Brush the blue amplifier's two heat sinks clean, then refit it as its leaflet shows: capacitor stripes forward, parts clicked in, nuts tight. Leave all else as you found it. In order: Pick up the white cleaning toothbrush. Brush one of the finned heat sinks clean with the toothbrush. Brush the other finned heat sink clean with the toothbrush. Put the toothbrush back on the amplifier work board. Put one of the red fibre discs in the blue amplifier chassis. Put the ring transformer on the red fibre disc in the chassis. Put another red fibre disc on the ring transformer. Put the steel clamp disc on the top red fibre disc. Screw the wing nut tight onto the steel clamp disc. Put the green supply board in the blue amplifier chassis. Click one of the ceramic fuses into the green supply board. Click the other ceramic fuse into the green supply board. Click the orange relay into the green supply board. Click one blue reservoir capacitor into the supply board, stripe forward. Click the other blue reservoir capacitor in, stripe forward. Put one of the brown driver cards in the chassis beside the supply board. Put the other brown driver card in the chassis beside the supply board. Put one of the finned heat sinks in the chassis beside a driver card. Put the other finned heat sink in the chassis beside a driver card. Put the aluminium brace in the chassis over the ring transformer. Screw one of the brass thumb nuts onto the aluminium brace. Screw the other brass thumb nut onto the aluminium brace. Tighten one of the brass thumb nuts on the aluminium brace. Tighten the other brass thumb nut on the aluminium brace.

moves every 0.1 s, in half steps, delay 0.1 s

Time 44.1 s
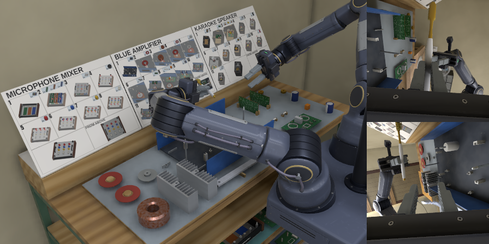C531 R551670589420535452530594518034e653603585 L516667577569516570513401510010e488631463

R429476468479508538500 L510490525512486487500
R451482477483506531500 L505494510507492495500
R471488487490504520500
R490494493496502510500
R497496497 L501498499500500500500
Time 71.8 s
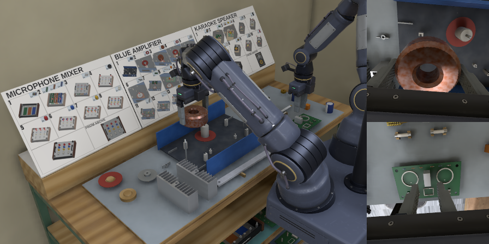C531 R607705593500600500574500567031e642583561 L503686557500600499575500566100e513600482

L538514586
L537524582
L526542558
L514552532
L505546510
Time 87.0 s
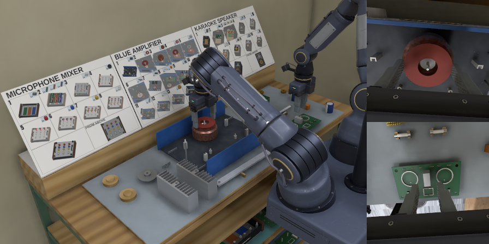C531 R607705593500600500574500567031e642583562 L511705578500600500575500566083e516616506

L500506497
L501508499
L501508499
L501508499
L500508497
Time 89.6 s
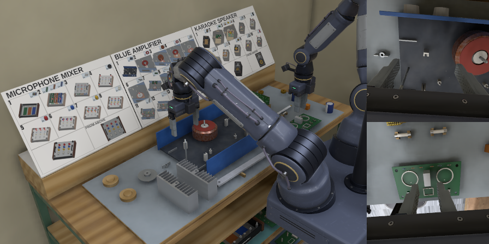C531 R607705593500600500574500567031e642584561 L491699555500600500575500566096e508609488

L410510400499498499460
L409514398500498500463e470506435
L412518401e471512439
L420524409e476516452
L434526424e480518466
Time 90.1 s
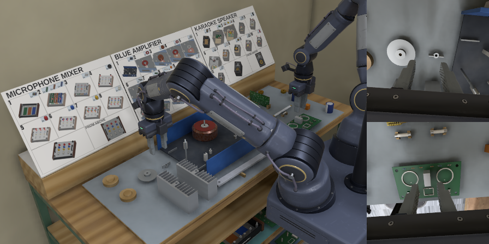C531 R607705593500600500574500567031e642583562 L467703530500600501575499566042e501608469

L456524450499498501500e483518480
L475522472
L491512489
hold
hold
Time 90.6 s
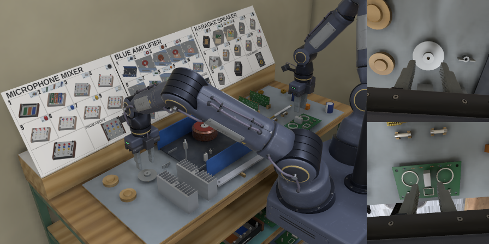C531 R607705593500600500574500567031e642583561 L458709520500600500574500567042e497612464

hold
hold
hold
L503498500
L504498501
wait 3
L501510499
L501524499
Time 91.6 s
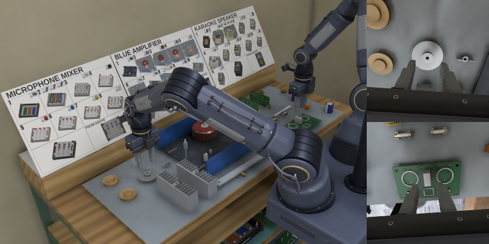C531 R607705593500600500574500567031e642583561 L459709520500600500574500567042e498612464

L501538499
L501542499
L501534499
L501520499
L501508499
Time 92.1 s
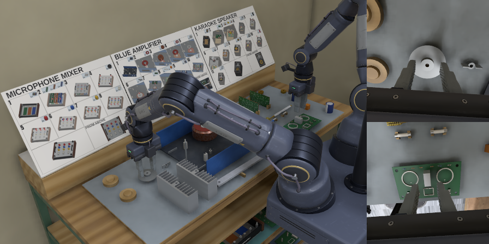C531 R607705593500600500574500567031e642583561 L459717520500600500575500567042e495616466

L501504499
hold
hold
L501498499500500500460
L501498499500500500460
L501498499500500500460
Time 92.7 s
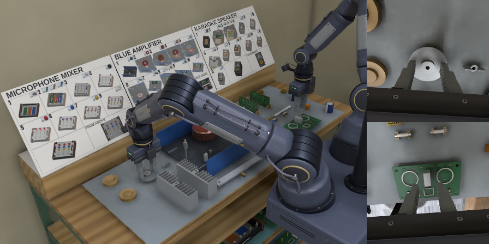C531 R607705593500600500574500567031e642583561 L458719520500600500574500567042e495617466

hold
L503498500500500500472
hold
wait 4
L500488500
L501476501
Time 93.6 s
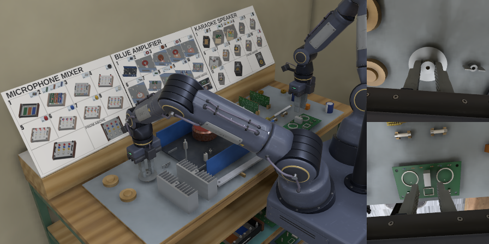C531 R607705593500600500574500567031e642583561 L459719520500600500574500567023e495617466

L509462508
L521456519
L542454540
L561456564500502500500
L576460580
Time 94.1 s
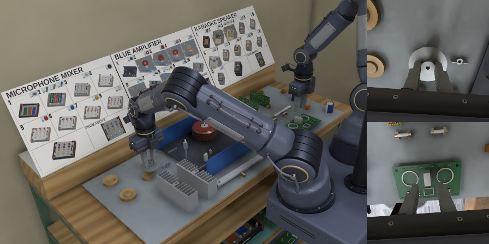C531 R607705593500600500574500567031e642583561 L461711523500600500574500567023e498612467

L584464586e521490549
L588468591
L587470592
L585474591
L587476592501502499500
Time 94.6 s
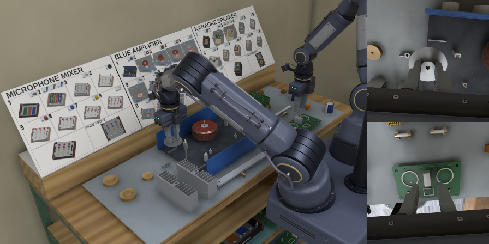C531 R607705593500600500574500567031e642583561 L484701548500600500575501566023e505608481

L587480589
L587484589
L578492581e532522566
L564500566e527526557
L539510541e516522539
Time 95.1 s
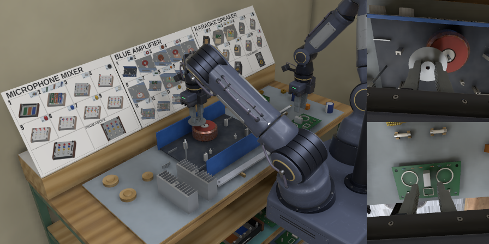C531 R607705593500600500574500567031e642583561 L504697570500600500576500565023e514611499

L522514520
L507510504
L503502500
hold
L500498497
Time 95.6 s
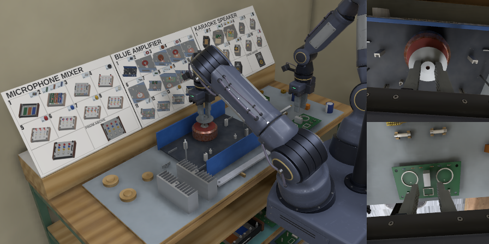C531 R607705593500600500574500567031e642583562 L512700578500600500576500565023e516614504

hold
hold
L498498496
hold
hold
L500498497
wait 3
L501502499
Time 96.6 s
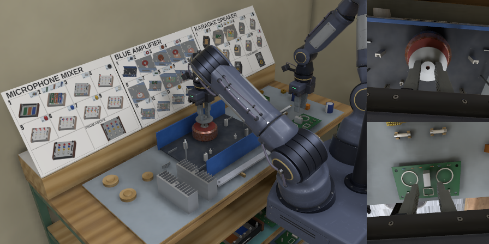C531 R607705593500600500574500567031e642583562 L511700578500600500576500565023e516614504

L501506499
L500508497
L500510497
L500510497
L501510499
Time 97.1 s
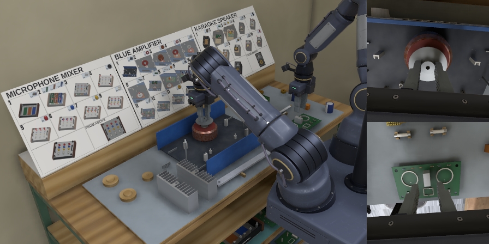C531 R607705593500600500574500567031e642583562 L511702578500600500576500565023e516615505

L501508499
L500510497
L500510497
L500510497
L501508499
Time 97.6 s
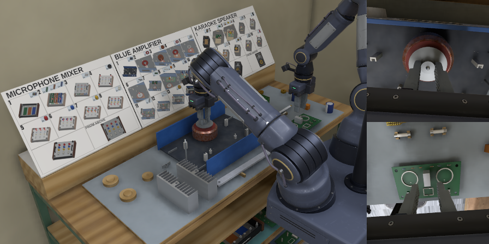C531 R607705593500600500574500567031e642583562 L511705578500600500576500565023e515616505

L501508499
L500508497
L500506497
L500498497
hold
hold
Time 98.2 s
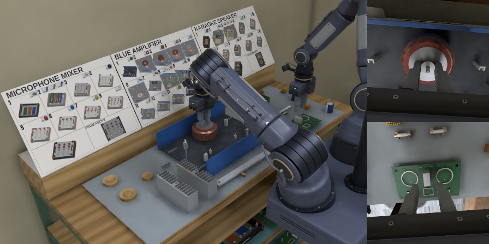C531 R607705593500600500574500567031e642583562 L511707578500600500576500565023e515617506

hold
hold
hold
L501498499500500500513
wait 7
L500484497
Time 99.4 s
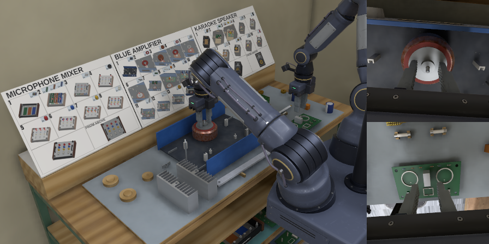C531 R607705593500600500574500567031e642583562 L511707578500600500576500565036e515617506

L498470493501498501500
L489460482501482501500
L476460467500464500500
L456468447500444500500
L443484432500432500500
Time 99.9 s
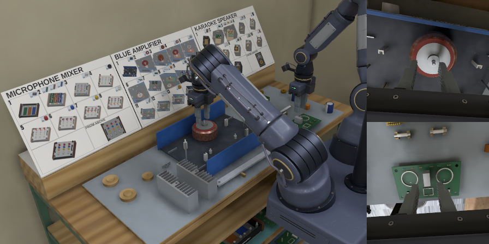C531 R607705593500600500574500567031e642583562 L509700575500600500566500575036e516612502

L432496420500426500500
L434506418500428500494
L434512418500428500500
L432516420500430500500e481492456
L432522420500428500500
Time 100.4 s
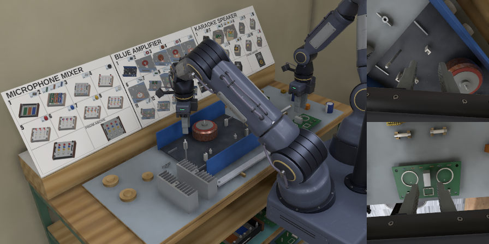C531 R607705593500600500574500567031e642583562 L492699555500600500508500600036e513604489

L435528420500428500500
L446528432500434500500
L455530446500442500500
L468528463500460500500
L486522479500478500500
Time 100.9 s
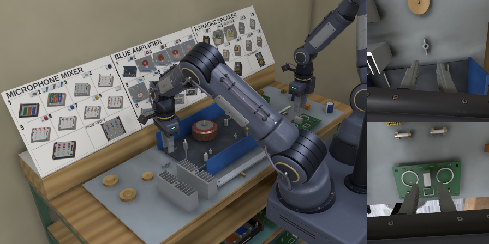C531 R607705593500600500574500567031e642583561 L477706538500600500452500588030e509604481

L495512490
hold
L501498499500500500500
hold
L501500499
L501508499500496500500
L501516499500494500500
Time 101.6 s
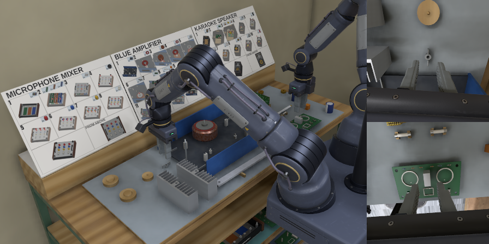C531 R607705593500600500574500567031e642583561 L474710534500600500440500580030e508605481

L503530500500490500500
L501540499500490500500
L501542499500492500500
L500536500
L501524499
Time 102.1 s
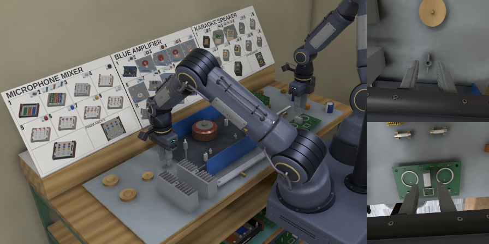C531 R607705593500600500574500567031e642583561 L474717534500600500434500575030e506609484

L501512499
L501504499
L501504499
hold
hold
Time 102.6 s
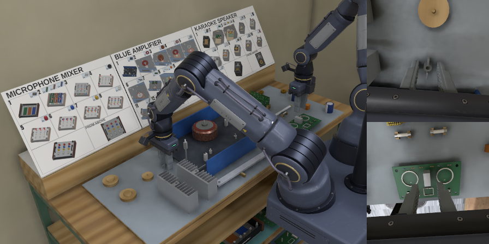C531 R607705593500600500574500567031e642583561 L474722534500600500434500575030e505611485

L501498499501500501470
hold
hold
hold
hold
hold
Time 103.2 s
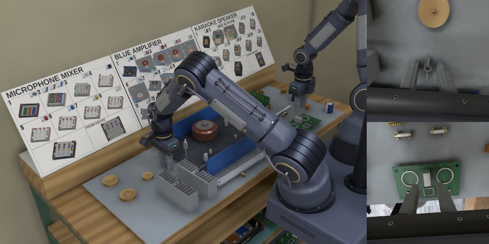C531 R607705593500600500574500567031e642583561 L474723534500600500434500575030e505611485

hold
hold
hold
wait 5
L501498501
hold
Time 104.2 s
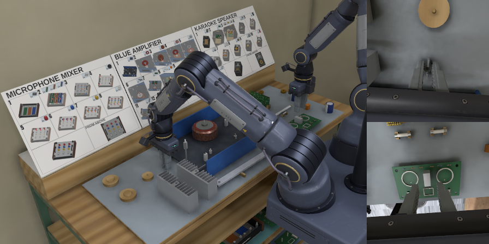C531 R607705593500600500574500567031e642583561 L474723534500600500434500575013e505611485

hold
hold
L501488499
L503474500500498500500
L510460509500492500500
L519452520500482500500e517480502
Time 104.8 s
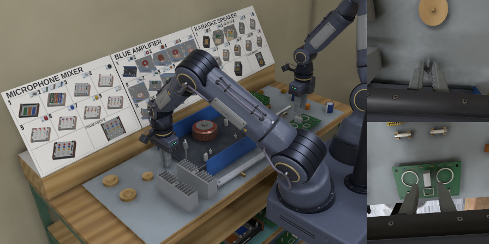C531 R607705593500600500574500567031e642583561 L475719535500600500433500574013e506609485

L537450539500470500500e526478516
L554450560500462500500e537480534
L565452575500456500500e545484546
L568456577500454500500e545490549
L571458580500454500500e546494550
